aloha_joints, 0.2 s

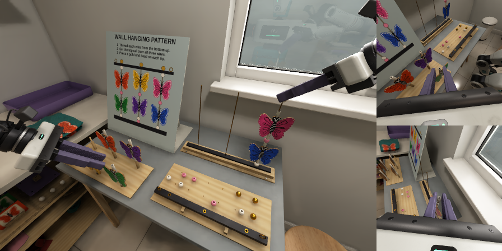R joints 109 47 -90 88 -70 60 -10, 606 -135 1053, 44 55 -71, 78 -63 0, 16. L joints 85 107 -92 116 -54 55 -59, 382 365 877, 40 -58 -71, -82 -58 0, 23. Torso joints 265. Base. Camera 154 23 1248, 77 21 -60, 26 -96 0
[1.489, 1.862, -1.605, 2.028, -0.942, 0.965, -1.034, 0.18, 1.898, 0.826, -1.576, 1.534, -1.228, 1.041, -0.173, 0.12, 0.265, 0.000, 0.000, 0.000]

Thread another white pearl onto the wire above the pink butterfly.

[1.490, 1.862, -1.604, 2.028, -0.942, 0.965, -1.034, 0.18, 1.894, 0.828, -1.577, 1.538, -1.230, 1.037, -0.172, 0.00, 0.264, 0.000, 0.000, 0.000]
